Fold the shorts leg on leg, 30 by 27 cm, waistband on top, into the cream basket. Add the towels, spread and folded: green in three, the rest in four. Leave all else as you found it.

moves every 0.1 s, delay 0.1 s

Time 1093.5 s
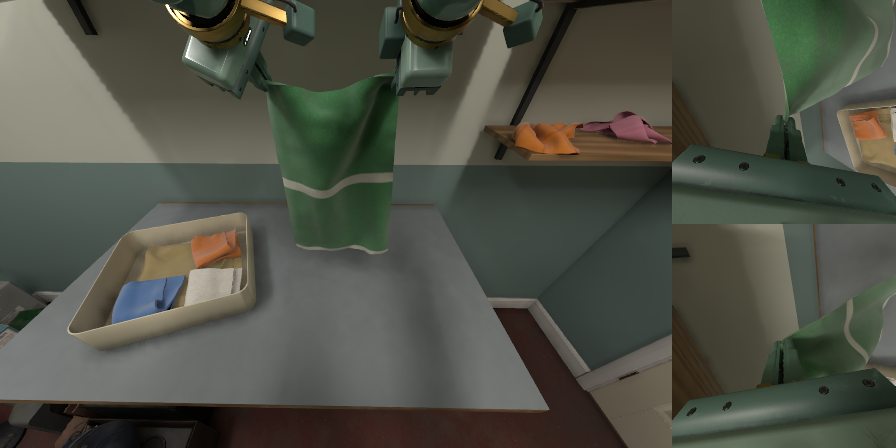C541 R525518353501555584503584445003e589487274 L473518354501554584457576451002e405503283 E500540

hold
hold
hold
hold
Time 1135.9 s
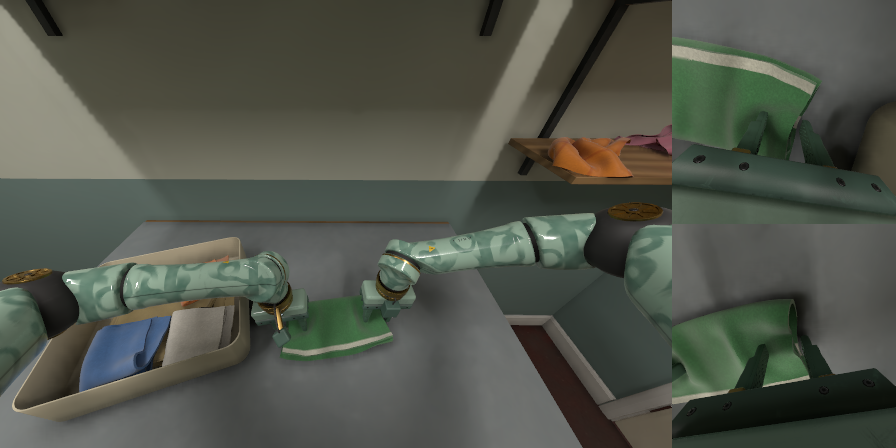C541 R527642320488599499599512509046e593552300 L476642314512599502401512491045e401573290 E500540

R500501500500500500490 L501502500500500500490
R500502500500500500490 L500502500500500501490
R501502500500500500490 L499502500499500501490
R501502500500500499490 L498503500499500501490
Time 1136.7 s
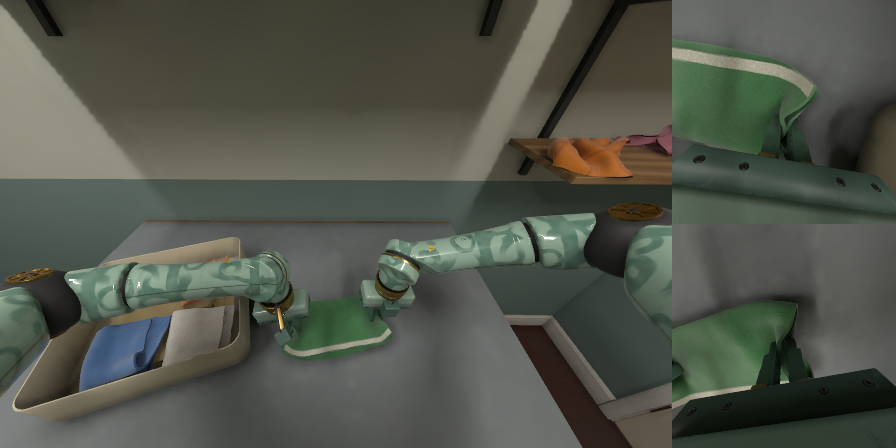C541 R526641320487599499599513509008e592552300 L477642314513599502401513491010e402573290 E500540

L497503500499500501495
R502503500
hold
R502502500
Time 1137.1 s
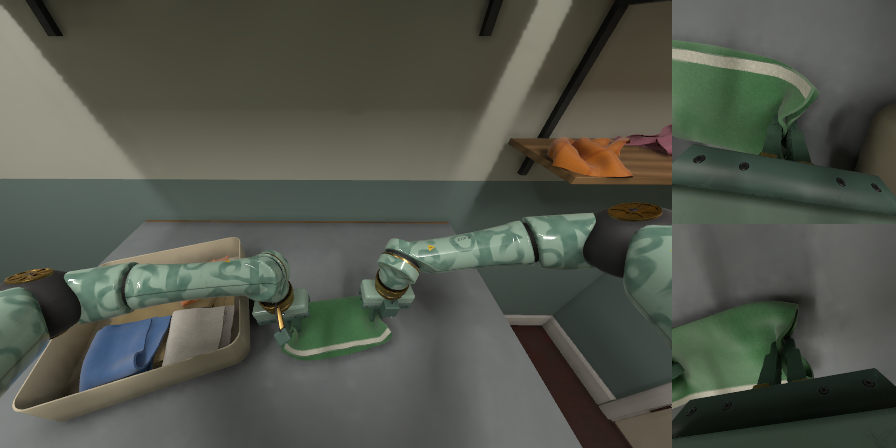C541 R526641320487599499599513509008e592552300 L477642314513599501401513491008e402573290 E500540

hold
R502503500
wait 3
R502502500
hold
hold
R502496500500501499500 L497496499500500502500
R501489500 L498487499
R501480500 L499477500
R500472499500500499500 L500470500500500501500
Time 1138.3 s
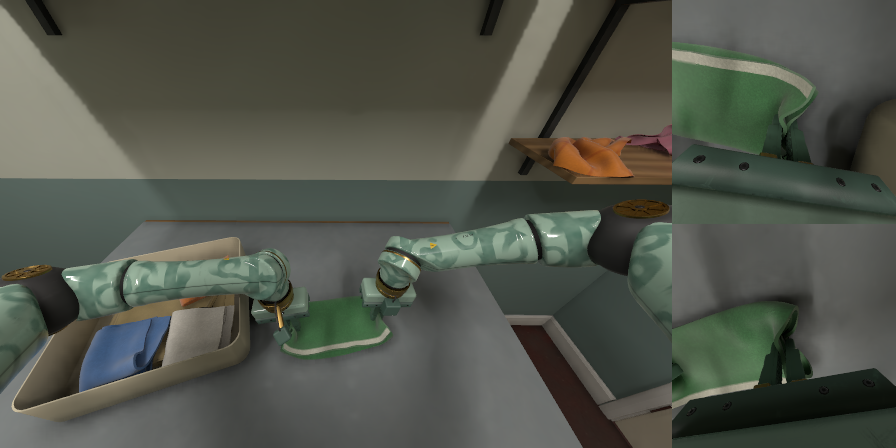C541 R526639320488599499599512508007e593551300 L476640314512599501401512491008e402571290 E500540

R499469499 L501468499
R499469499 L501468499
R500469500 L501467499
R500468500 L501467499
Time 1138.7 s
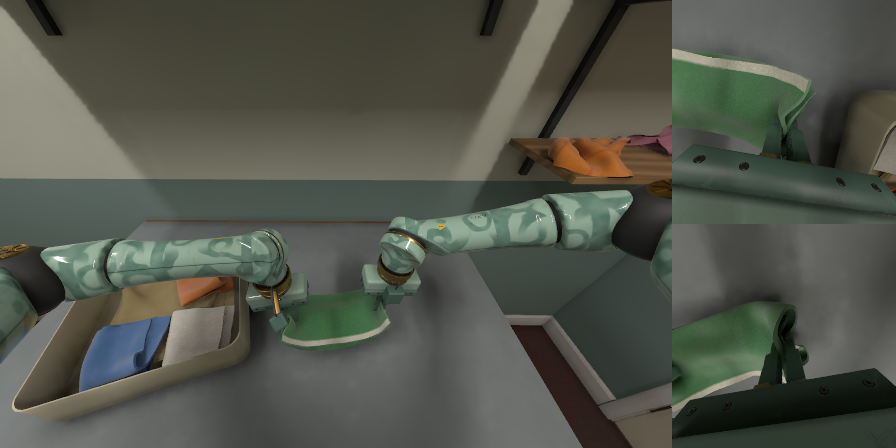C541 R526626320488599499599512508007e595543299 L476626314511599502401511491008e401563293 E500540

R500467499 L500468499
R500469499 L500469499
R500475500 L500476500
R500483500 L501484500
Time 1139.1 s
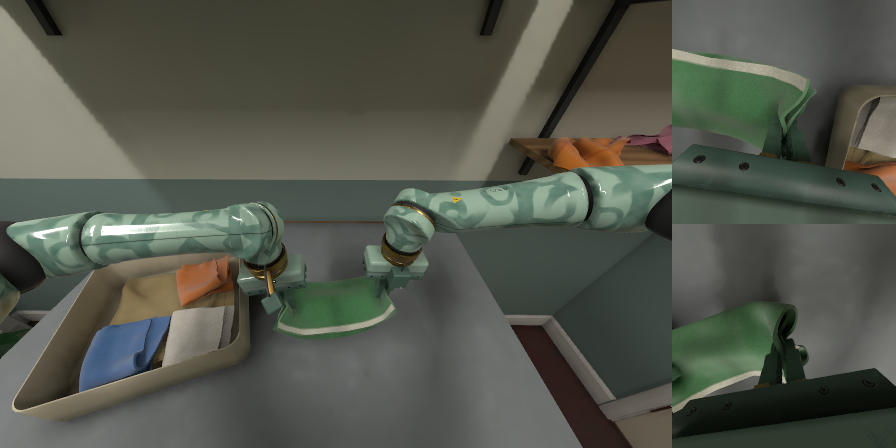C541 R526612320489599499599512508007e597535298 L476612314511599502401511491008e400553294 E500540

R500492499
L500498499
hold
hold
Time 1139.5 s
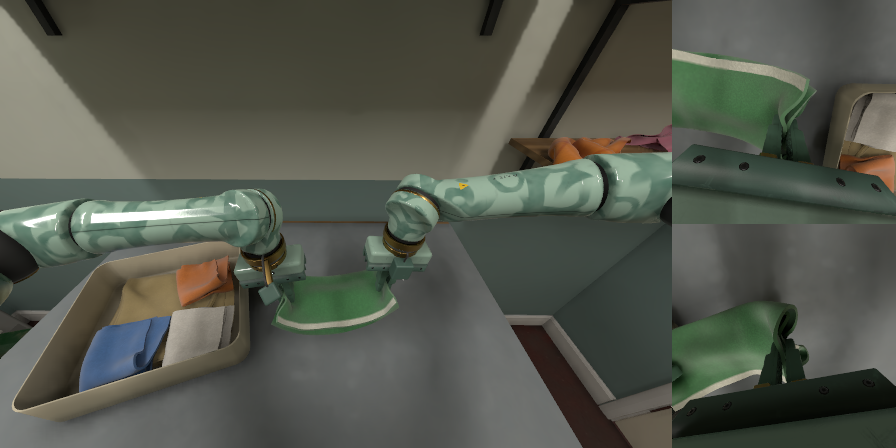C541 R526608320489599499599511508007e597533297 L476608314510599501401510491008e400551295 E500540

hold
L500499500500500499500
hold
hold
R500500500
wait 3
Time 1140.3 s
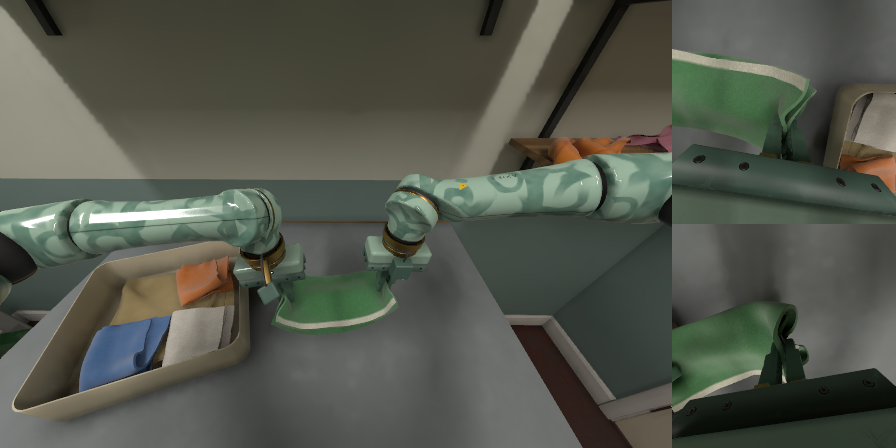C541 R526608320489599499599511508007e597533297 L476608314511599501401511491008e400551294 E500540

R493499499500501500500 L493499501500501500500
R486498499500502500500 L486498503500502500500
R478497500500503500500 L478497505500503500500
R474496501500504500500 L473497507500504500500
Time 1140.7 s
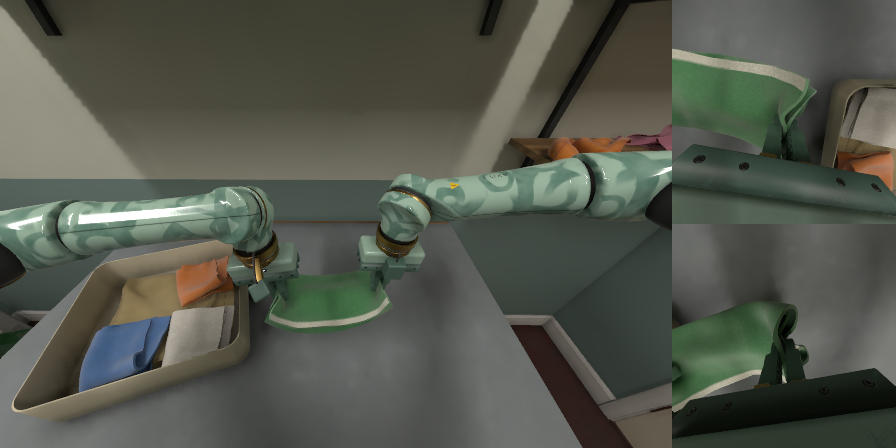C541 R522608320489599499599511506007e594533298 L472608315511599501401511493008e398551293 E500540

R472496500501504500500 L471496507500504500500
R471496500501504500500e475496508 L471496507500504500500
R471496500500504500500 L471496507501504500500
R473496500500504501500 L472496507500504500500
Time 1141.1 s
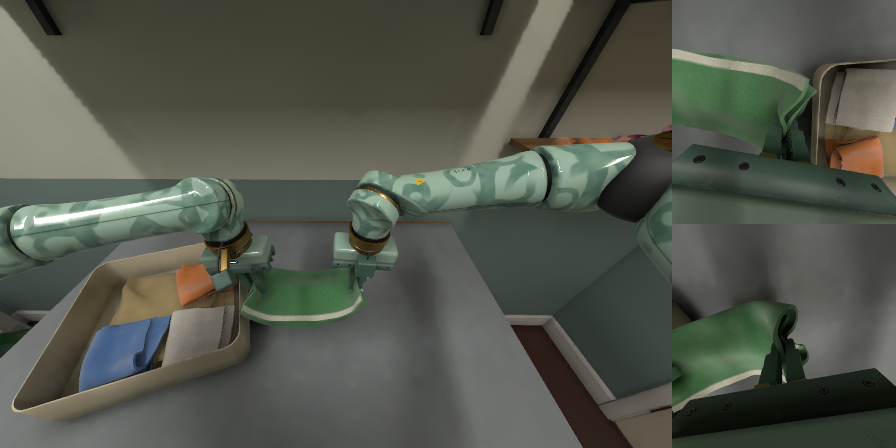C541 R510606321489599500599511500007e584532302 L460606318511599500401511499008e389550286 E500540

R479497500500503501500 L479497506500503500500
R487498500500502500500 L487497504500502500500
R494498500 L494498501
hold
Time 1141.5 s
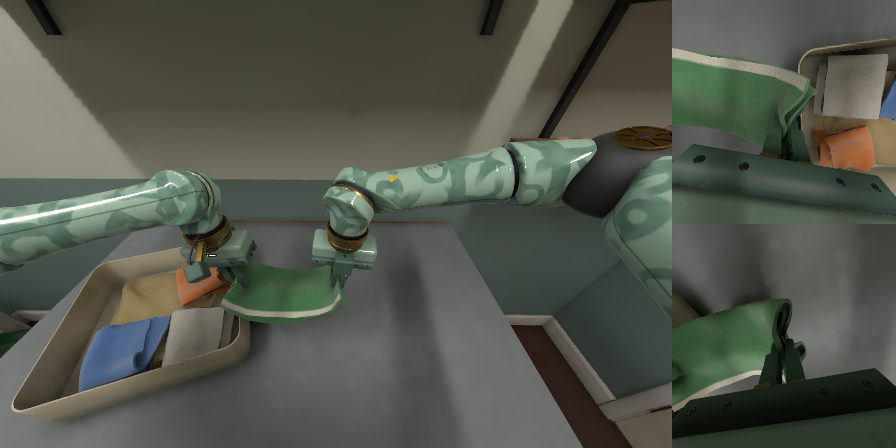C541 R502605321489599500599511496006e576532304 L452605320511599500401511503008e384550281 E500540

L500500499501501500500
hold
hold
hold
B500501501
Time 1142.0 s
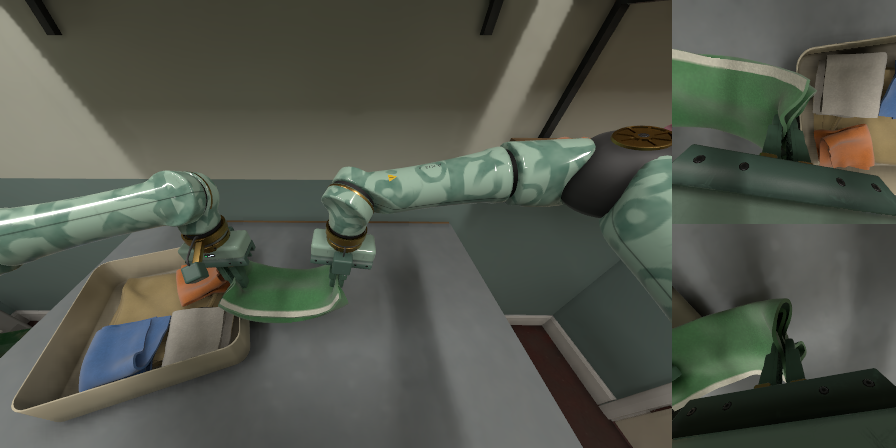C541 R501605321489599500599511496006e575532304 L451605320511599500401511503008e384550281 E500540

B501508508
B501520519
B501531530
B502540539
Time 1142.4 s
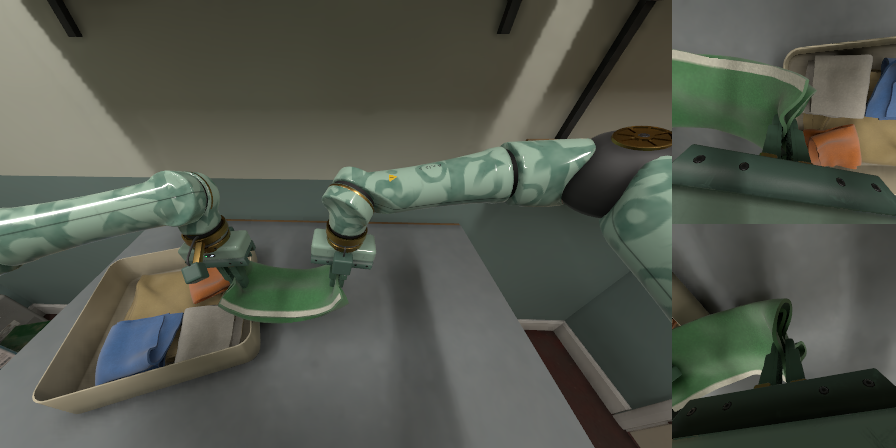C541 R501605321488599500599512496006e577532303 L451605320511599500401511503008e385550282 E500540

B502547545
B502550549
B501550549
B501548546
